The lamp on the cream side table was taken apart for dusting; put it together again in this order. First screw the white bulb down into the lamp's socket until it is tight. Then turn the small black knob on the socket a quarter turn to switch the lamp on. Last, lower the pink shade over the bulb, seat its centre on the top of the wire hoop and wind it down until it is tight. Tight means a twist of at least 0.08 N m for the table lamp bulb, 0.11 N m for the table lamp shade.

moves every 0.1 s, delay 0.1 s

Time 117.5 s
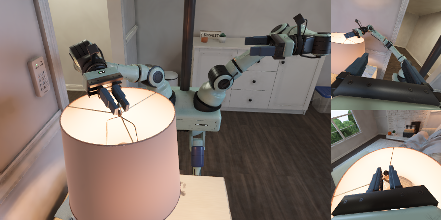C530 R474577384554539425419500442014e428589493 L572556458401507512512494599094e631563525

R497502499500536500500
R498503499500539500500
R497504500500539500500
R496504500500540500500
R494504500501544499500e545471491
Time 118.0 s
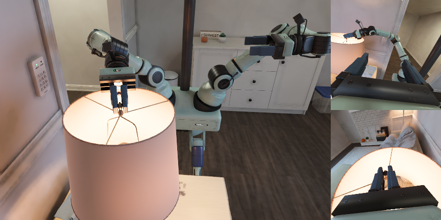C530 R473577384508539408400499491014e439562506 L572556459401507512512494599094e631563525

R493503500501550499500e543493469
R493503500500553499500
R495502501499553499500
R497502503499549500500
R498502503500543500500
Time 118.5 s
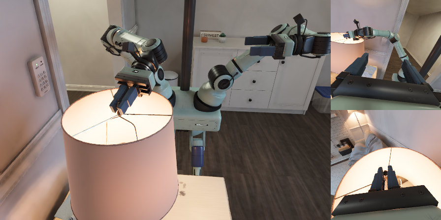C530 R470577384456539419412500548014e452561495 L572556458401507512512494599094e631563525

R500502503501531500500
R501502503501518500500
hold
hold
R501502501501501500500
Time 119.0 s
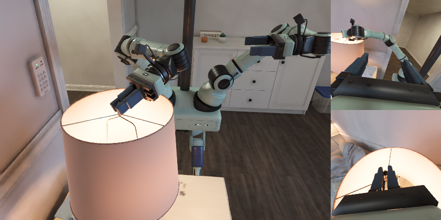C530 R470577385432538438433501574013e468567482 L571556458401507512512494599094e631563525

hold
R502502500
hold
hold
R502500500501499500509
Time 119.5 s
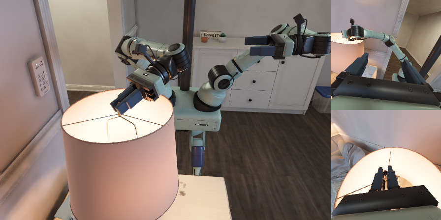C530 R470577385431538439434500575013e468567482 L571556458401507512512494599094e631563525

R502498500501496500500
R501496499500487500500
R501497498500475500500
R501498497500460499500
R504500498500449499500
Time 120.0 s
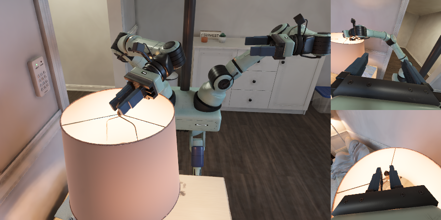C530 R470576384445539426420500560022e460563488 L572556458401507512512494599094e631563525

R506500500500446500500e444482559
R508501502500448500500
R509500502500452500500
R508499501500454500500e453527514
R506496501499456499500e446555492
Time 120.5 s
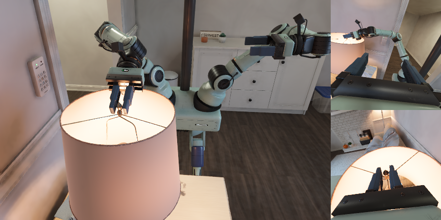C530 R473578384502541409400499497022e442561506 L572556458401507512512494599094e631563525

R502495501498457499500e448575476
R500496501498457498500
R500499502498458499500
R501502502499466499500
R502503502
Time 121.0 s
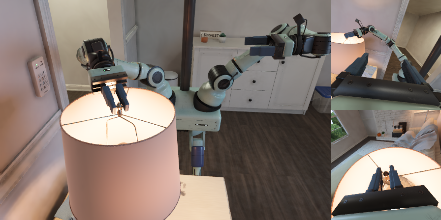C530 R473576384546540421413500450022e428583498 L571556458401507512512494599094e631563525

R502502501
hold
hold
hold
R499500499500510500488
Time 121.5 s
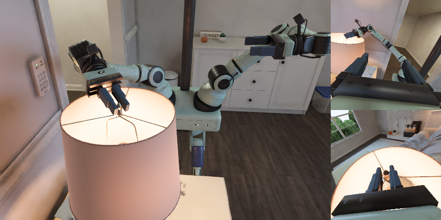C530 R474577385556539427421500439022e429590492 L572556458401507512512494599094e631563525

R499501499500520500500
R499501499500530500500
R499502499499536500500
R499503499500538500500
R498504500500539500500e550424528
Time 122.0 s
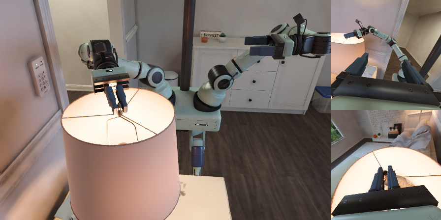C530 R473577384527539412404500471014e431573503 L571556458401507512512494599094e631563525

R496504501500540500500
R493504501501544500500
R491503500500550499500
R492503500500553499500
R494502501499554500500
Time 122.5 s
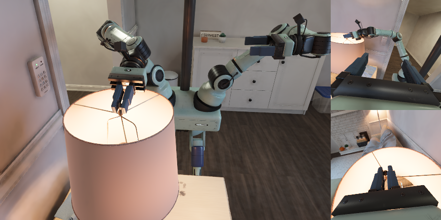C530 R471577384473539412404500529014e450559500 L571556458401507512512494599094e631563525

R497502503500549500500
R498502503500543500500
R500502503500531500500
hold
hold
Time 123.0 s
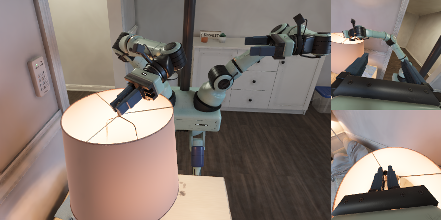C530 R470577385433538437432501573014e467566483 L572556458401507512512494599094e631563525

hold
R502502501501501500500
hold
hold
R502500500501499500510
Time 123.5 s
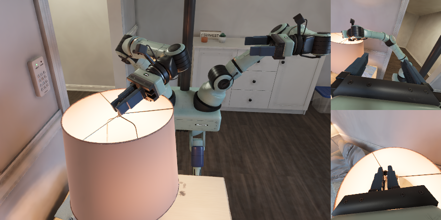C530 R470577385431538438434501575013e469567482 L572556458401507512512494599094e631563525

R502498500501496500509
R502496499501487500500
R501497498501475500500
R501499497501460500500e445478546
R503500498500449499500
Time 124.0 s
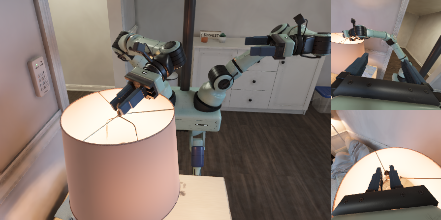C530 R470577384445539426420500560022e460563489 L572556458401507512512494599094e631563525

R506500500500447499500
R509500502500449500500
R510500502500452500500e462500535
R508499501500455500500e455523515
R505497500499457499500e445551495
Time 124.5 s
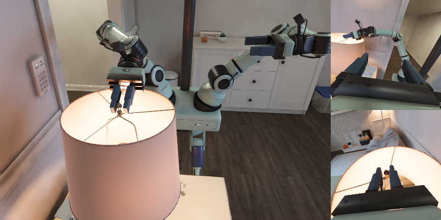C530 R473578384496541409400499504022e446558505 L572556458401507512512494599094e631563525

R502496501498458499500e445572478
R500496501498458498500
R500498502498458499500
R501501502498465499500
R502503502499476499500
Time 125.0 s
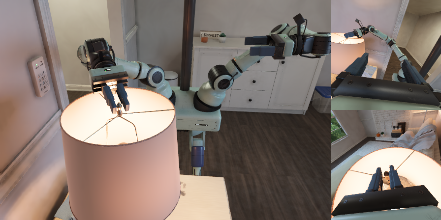C530 R474576385549540422415500447022e428585496 L571556458401507512512494599094e631563525

hold
hold
hold
hold
R500501499500502500488
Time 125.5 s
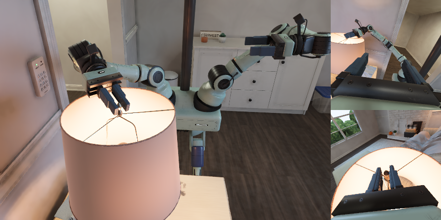C530 R474577385557539428421500438022e429590492 L572556458401507512512494599094e631563525

R499501499500510500500
R499501498500520501500
R499502498500529501500
R499503498500535501500
R498504499500537500500
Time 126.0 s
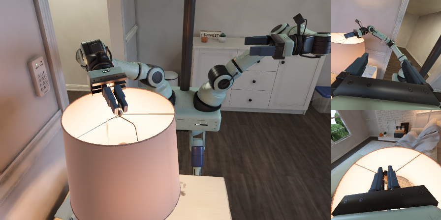C530 R474577384536539415408500461014e429578500 L571556458401507512512494599094e631563525

R497504499500538500500
R496504500501538500500
R494505500501542500500e545469494
R493504500501548499500e542490473
R493503500500553499500e544506455
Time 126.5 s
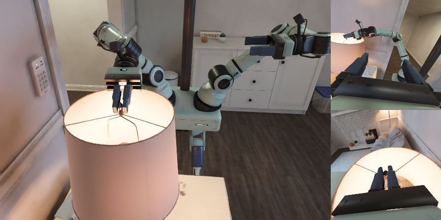C530 R472577384494539408400499506014e443559506 L572556459401507512512494599094e631563525

R495503500499554499500e551517443
R497503502499550500500
R498503502500544500500
R500503503501533500500
R501503503501521500500
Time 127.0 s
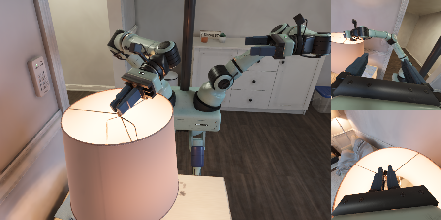C530 R470577385437538433427501569014e464565485 L572556458401507512512494599094e631563525

hold
hold
hold
hold
hold
R502500500501499500510
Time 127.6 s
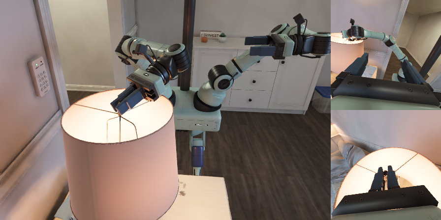C530 R470577385431538439434501575013e468567482 L572556458401507512512494599094e631563525

R502498499501496500509
R502497498501487500500
R502497498501475500500
R502499497500460499500
R504500498500449499500
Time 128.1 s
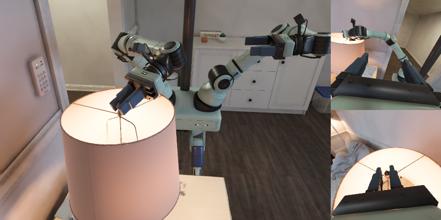C530 R470577384445539426420500560022e460563488 L572556458401507512512494599094e631563525

R506501500501446500500e445481559
R508501502501448500500e454490550
R509500502500451500500e459503535
R508498501499454499500e453525515
R506496501498456499500e446552494
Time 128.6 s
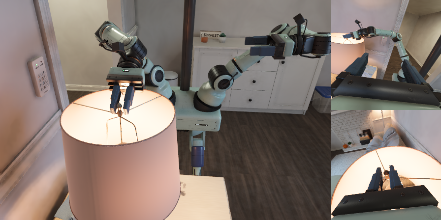C530 R473578384497541409400500503022e445559505 L572556458401507512512494599094e631563525

R502495501498458499500e448573477
R500496501498458499500e461580466
R500498502498458499500
R501502502499466499500
R502503502499477499500
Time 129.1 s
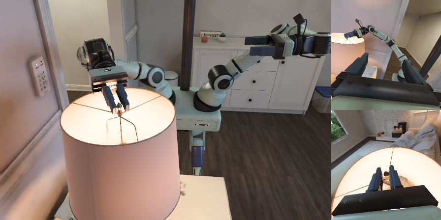C530 R474577384549540422416500446022e428586495 L572556458401507512512494599094e631563525

hold
hold
hold
hold
R499500499500510500488
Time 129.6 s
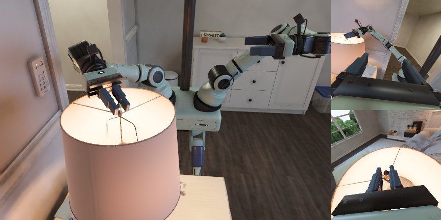C530 R474577385557539428421500438022e429590492 L572556458401507512512494599094e631563525

R497501499500520500500
R497501499500530501500
R497502500500536500500
R497503500500538500500
R497503500500539500500
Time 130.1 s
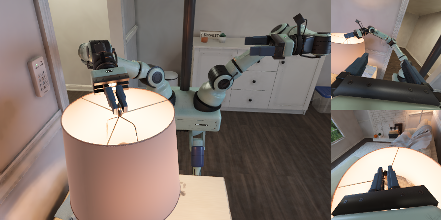C530 R473577384528539412405500470014e431573503 L571556458401507512512494599094e631563525

R497504501500539500500e548446512
R495504501501544500500e545468493
R492503500500550500500e543490471
R492503500500554499500
R494502501499554500500
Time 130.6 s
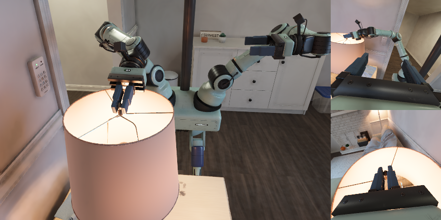C530 R471577384474539412404500528014e448560500 L571556458401507512512494599094e631563525

R496502503499550500500
R498502504500544500500
R499502504500532500500
R500502503501520500500
hold
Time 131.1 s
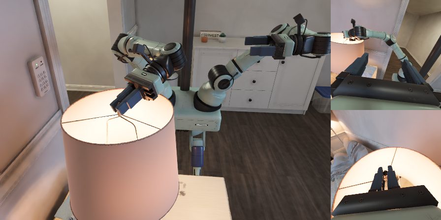C530 R470577385433538437432501573014e467567483 L572556458401507512512494599094e631563525

hold
hold
hold
R502502500501500500510
R502500501501499500509
R502497500500496500500
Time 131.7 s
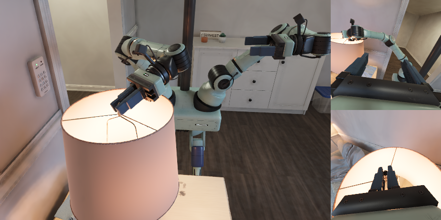C530 R470577385431539439434501575018e468567482 L572556458401507512512494599094e631563525

R501495499500487500500
R501497498500475500500
R501499497500460500500
R503500498500449500500
R506501500501446500500e444482560
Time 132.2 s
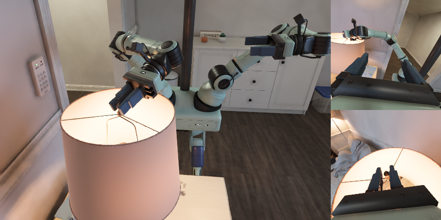C530 R470577384450539423416500555022e455561493 L572556458401507512512494599094e631563525

R508501502501448500500e453491550
R509500502500451500500e458504535
R508498501499454499500e453526515
R506496501498456499500e447553494
R503495501498457499500e449573477
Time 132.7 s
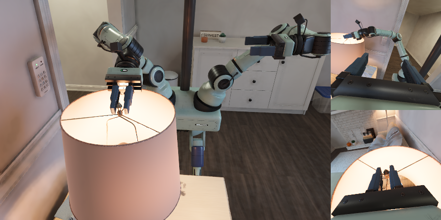C530 R473578384507541409400500492023e437565505 L572556458401507512512494599094e631563525

R500496501498457499500
R500498502498458499500
R501502502499466499500
R502503502499477499500
hold
